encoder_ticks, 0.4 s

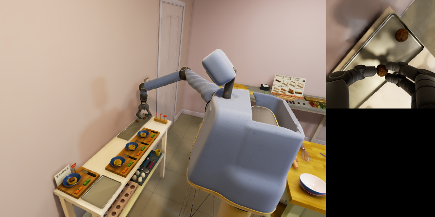R joints 99 55 -125 75 -64 11 -107, 812 -630 26, 0 0 -100, -79 -62 0, 20, tips 0 -21 158, 15 21 160, -15 21 160. Torso joints 777. Base. Camera 74 839 994, 30 -84 -46, -93 -36 5
3171,2673,626,2902,1319,2178,832,20,0,-21,158,15,21,160,-15,21,160,777,0,0,2048

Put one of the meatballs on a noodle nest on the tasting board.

3211,2675,651,3012,1274,2147,924,15,0,-18,157,15,19,159,-15,19,159,780,0,0,2048
